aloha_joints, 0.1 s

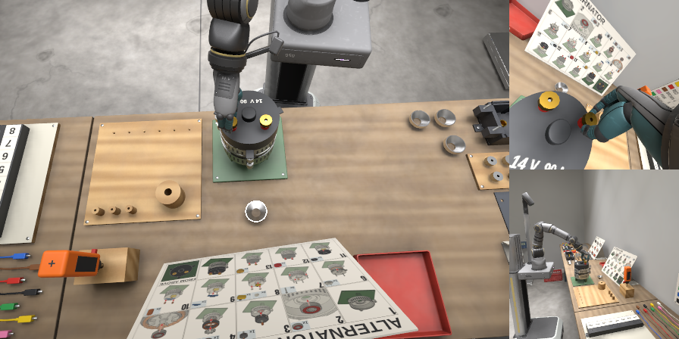R joints 67 17 47 104 -6 30 -12, 503 -167 192, -4 1 -100, 99 -15 -4, 11, tips 11 23 104, 13 56 106, 6 37 59. Torso joints 570. Base. Camera 781 -99 674, -35 -2 -94, -9 100 1
[1.174, 0.296, 0.827, 1.820, -0.109, 0.529, -0.201, 0.13, 0.011, 0.023, 0.104, 0.013, 0.056, 0.106, 0.006, 0.037, 0.059, 0.570, 0.000, 0.000, 0.000]

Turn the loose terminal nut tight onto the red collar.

[0.762, 0.211, 0.492, 1.847, -0.548, 0.591, 0.733, 0.00, 0.014, 0.035, 0.101, 0.014, 0.044, 0.102, 0.006, 0.037, 0.057, 0.570, 0.000, 0.000, 0.000]
